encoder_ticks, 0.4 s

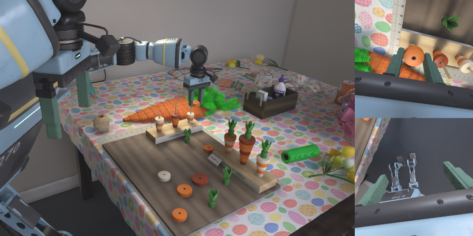R joints 159 43 -81 103 -50 115 -108, 378 -210 455, 0 0 -100, 0 -100 0, 110. L joints 126 61 -97 62 94 -90 -48, 564 555 158, 0 -1 -100, -75 -66 0, 38. Torso joints 375. Base. Camera 610 -663 704, -9 88 -46, 99 12 5
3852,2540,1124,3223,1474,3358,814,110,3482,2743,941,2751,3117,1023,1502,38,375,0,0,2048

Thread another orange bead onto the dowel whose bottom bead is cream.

3852,2540,1124,3223,1474,3358,814,110,3480,2764,944,2761,3114,1024,1491,29,375,0,0,2048
